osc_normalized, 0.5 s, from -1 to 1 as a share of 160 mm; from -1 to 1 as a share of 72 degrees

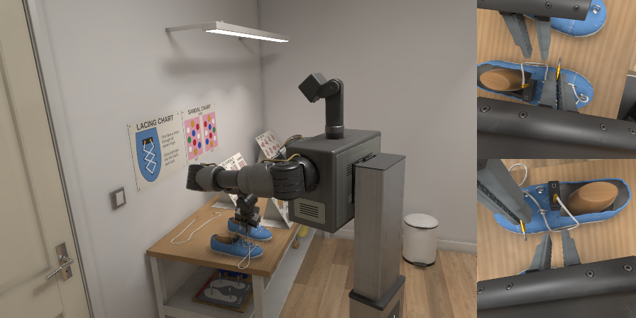R 560 -35 94, -7 50 -86, 91 39 15, 17. L 505 -10 109, 32 -30 -90, -93 -29 -24, 5. Base. Camera -529 1066 852, 68 -69 -25, -72 -69 -7

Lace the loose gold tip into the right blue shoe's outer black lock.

[0.228, 0.447, 0.042, 0.016, 0.117, 0.104, 0.69, -0.032, 0.065, 0.257, -0.012, 0.021, -0.001, 1.00, 0.000, 0.000, 0.000]
